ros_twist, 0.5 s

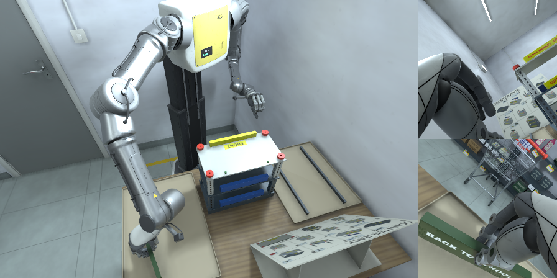R 486 -707 84, -2 0 -100, -35 -94 1, 8, tips 16 37 137, 27 60 136, 9 61 136, -11 43 72. L 370 79 163, 75 -52 -42, -34 24 -91, 19, tips 12 -8 134, 22 -42 120, 5 -43 116, -11 -41 115. Base. Camera 825 -733 871, -50 50 -71, 72 70 -2

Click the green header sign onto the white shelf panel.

right_twist: {linear: {x: 0.043, y: 0.127, z: 0.174}, angular: {x: -0.10, y: 0.21, z: 0.58}}
right_gripper: {position: 0.000}
right_thumb: {thumb_x: 0.000, thumb_y: 0.000, thumb_z: 0.000}
right_index: {index_x: 0.000, index_y: 0.000, index_z: 0.000}
right_middle: {middle_x: 0.000, middle_y: 0.000, middle_z: 0.000}
right_ring: {ring_x: 0.000, ring_y: 0.000, ring_z: 0.000}
left_twist: {linear: {x: -0.001, y: 0.001, z: 0.000}, angular: {x: 0.00, y: 0.00, z: 0.00}}
left_gripper: {position: 0.019}
left_thumb: {thumb_x: 0.000, thumb_y: 0.000, thumb_z: 0.000}
left_index: {index_x: 0.000, index_y: 0.000, index_z: 0.000}
left_middle: {middle_x: 0.000, middle_y: 0.000, middle_z: 0.000}
left_ring: {ring_x: 0.000, ring_y: 0.000, ring_z: 0.000}
cmd_vel: {linear: {x: 0.000, y: 0.000}, angular: {z: 0.000}}
